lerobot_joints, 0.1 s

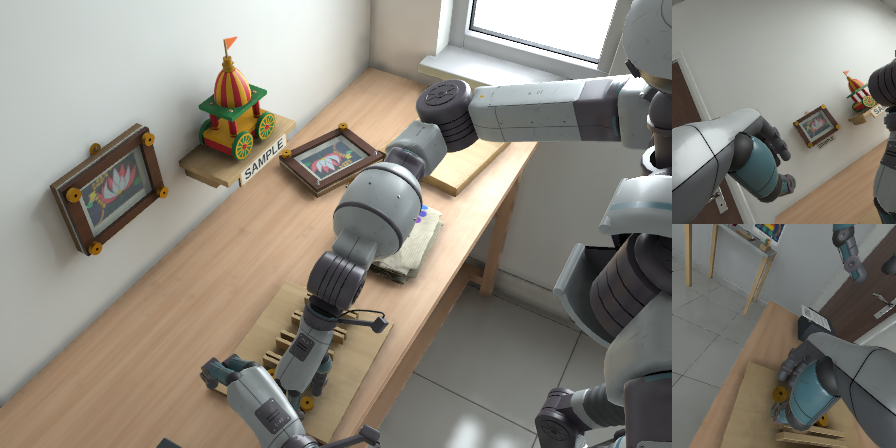R joints 90 5 -99 96 56 -47 20, 501 331 37, 0 -1 -100, 18 98 -1, 38, tips 22 29 153, 33 87 154, 9 87 155. L joints 122 113 -130 129 -81 -20 150, 534 472 247, 75 -15 -64, -63 13 -77, 24, tips 21 -35 153, 30 -80 155, 6 -80 155. Torso joints 489. Base. Camera 115 820 1112, 38 -60 -71, -85 -53 -1
{"right_j1.pos": 90.4, "right_j2.pos": 5.4, "right_j3.pos": -99.3, "right_j4.pos": 96.3, "right_j5.pos": 55.6, "right_j6.pos": -46.6, "right_j7.pos": 19.7, "right_grip.pos": 32, "right_thumb_x.pos": 21.6, "right_thumb_y.pos": 29.0, "right_thumb_z.pos": 153.1, "right_index_x.pos": 33.4, "right_index_y.pos": 87.2, "right_index_z.pos": 154.3, "right_middle_x.pos": 9.0, "right_middle_y.pos": 87.1, "right_middle_z.pos": 154.8, "left_j1.pos": 122.4, "left_j2.pos": 112.5, "left_j3.pos": -129.5, "left_j4.pos": 128.9, "left_j5.pos": -81.2, "left_j6.pos": -19.7, "left_j7.pos": 150.3, "left_grip.pos": 21, "left_thumb_x.pos": 21.4, "left_thumb_y.pos": -35.3, "left_thumb_z.pos": 153.3, "left_index_x.pos": 30.2, "left_index_y.pos": -79.9, "left_index_z.pos": 154.5, "left_middle_x.pos": 6.2, "left_middle_y.pos": -80.4, "left_middle_z.pos": 154.7, "t1.pos": 489.4, "forward.pos": 0.0, "left.pos": 0.0, "turn_left.pos": 0.0}

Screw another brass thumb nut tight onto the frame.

{"right_j1.pos": 89.9, "right_j2.pos": 5.4, "right_j3.pos": -99.5, "right_j4.pos": 95.9, "right_j5.pos": 55.1, "right_j6.pos": -46.3, "right_j7.pos": 19.6, "right_grip.pos": 32, "right_thumb_x.pos": 21.8, "right_thumb_y.pos": 28.9, "right_thumb_z.pos": 153.1, "right_index_x.pos": 33.4, "right_index_y.pos": 86.6, "right_index_z.pos": 154.8, "right_middle_x.pos": 9.0, "right_middle_y.pos": 87.0, "right_middle_z.pos": 154.9, "left_j1.pos": 122.4, "left_j2.pos": 112.5, "left_j3.pos": -129.5, "left_j4.pos": 128.9, "left_j5.pos": -81.2, "left_j6.pos": -19.8, "left_j7.pos": 150.4, "left_grip.pos": 20, "left_thumb_x.pos": 21.3, "left_thumb_y.pos": -34.9, "left_thumb_z.pos": 153.3, "left_index_x.pos": 30.2, "left_index_y.pos": -79.9, "left_index_z.pos": 154.5, "left_middle_x.pos": 6.2, "left_middle_y.pos": -80.5, "left_middle_z.pos": 154.8, "t1.pos": 489.4, "forward.pos": 0.0, "left.pos": 0.0, "turn_left.pos": 0.0}
